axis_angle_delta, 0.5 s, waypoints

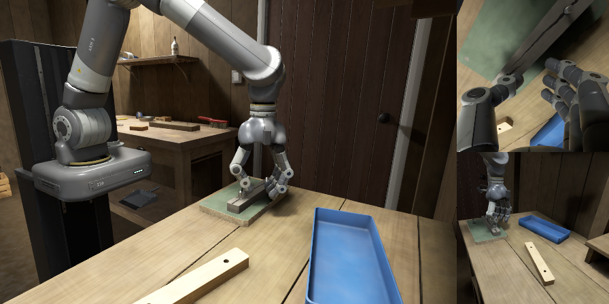R 552 154 70, 0 -1 -100, 81 58 0, 32, tips 0 -28 175, 30 28 178, 0 27 178, -30 27 178. Camera 796 -390 310, -51 82 -25, 85 53 1

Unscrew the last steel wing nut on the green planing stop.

position: -3.1 -2.1 0.1; rotation: 0.04 -0.03 1.00 4.6; gripper: 3.5; thumb: 0.0 -0.3 0.1; index: 0.0 0.0 0.0; middle: 0.0 0.0 0.0; ring: 0.0 -0.1 0.0
